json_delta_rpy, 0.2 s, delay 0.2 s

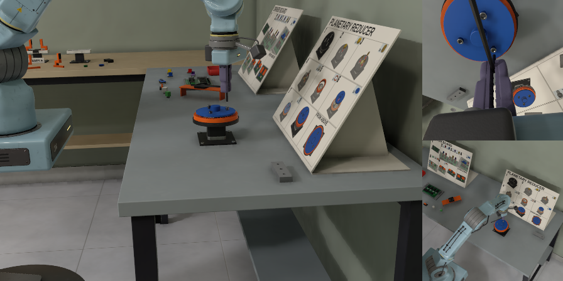R 596 -119 124, 1 0 -100, 53 85 0, 3. Camera 469 -1267 349, 8 95 -29, 100 -9 -2

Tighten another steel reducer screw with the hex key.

{"arm": {"position": {"x": 0.1, "y": 0.1, "z": -7.8}, "grip": 0.00}}
